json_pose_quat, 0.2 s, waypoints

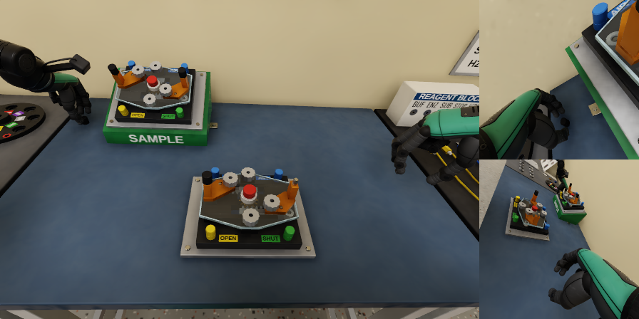R 359 -406 107, 0 1 -100, 77 64 1, 33, tips 15 23 124, 23 71 125, 7 71 125, -10 40 66, -21 39 60. L 777 211 30, 7 -1 -100, -99 8 -7, 28, tips 15 -25 124, 24 -68 126, 6 -68 125, -10 -40 66, -21 -39 59. Base. Head -16 32. Camera 175 -24 380, 69 -23 -69, -26 -96 5
{"right": {"position": [0.359, -0.406, 0.107], "rotation": [0.003, -0.423, -0.906, -0.005], "gripper": 0.033, "thumb": [0.015, 0.023, 0.124], "index": [0.023, 0.071, 0.125], "middle": [0.007, 0.071, 0.125], "ring": [-0.010, 0.040, 0.066], "little": [-0.021, 0.039, 0.060]}, "left": {"position": [0.777, 0.211, 0.030], "rotation": [0.020, -0.679, 0.733, -0.029], "gripper": 0.028, "thumb": [0.015, -0.025, 0.124], "index": [0.024, -0.068, 0.126], "middle": [0.006, -0.068, 0.125], "ring": [-0.010, -0.040, 0.066], "little": [-0.021, -0.039, 0.059]}, "base": [0.000, 0.000, 0.000], "head": [-0.273, 0.558]}

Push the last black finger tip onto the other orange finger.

{"right": {"rotation": [0.003, -0.420, -0.907, -0.004], "thumb": [0.014, 0.024, 0.125], "index": [0.023, 0.070, 0.125]}, "left": {"position": [0.777, 0.211, 0.020], "gripper": 0.018, "thumb": [0.015, -0.030, 0.124], "index": [0.024, -0.062, 0.126], "middle": [0.006, -0.063, 0.125], "ring": [-0.010, -0.040, 0.065]}, "base": [0.000, 0.000, -0.001], "head": [-0.275, 0.556]}
